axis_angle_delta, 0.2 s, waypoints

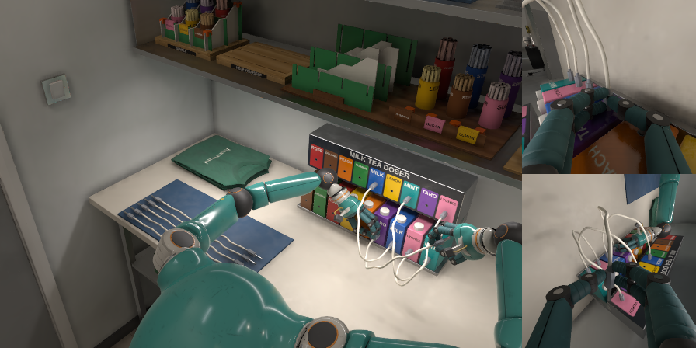R 519 -286 244, 31 68 -67, 19 64 74, 8, tips 0 -12 144, 12 12 145, -12 14 146. L 653 -51 57, 5 -77 -63, 9 64 -77, 0, tips 0 6 140, 12 -9 144, -12 -11 145. Base. Camera -468 -514 1060, 64 53 -55, 64 -77 0

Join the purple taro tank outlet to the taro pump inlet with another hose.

right position: 0.2 -0.1 -0.1; rotation: 0.39 0.90 0.21 0.2; gripper: 0.0; thumb: 0.0 1.3 -0.6; index: 0.0 -1.0 -0.4; middle: 0.0 -1.3 -0.5
left position: 0.0 -0.2 -0.3; rotation: 0.40 -0.55 0.73 0.4; thumb: 0.0 -3.0 -2.2; index: 0.0 2.8 -1.7; middle: 0.0 3.0 -1.8
base: 0.0 0.0 0.0
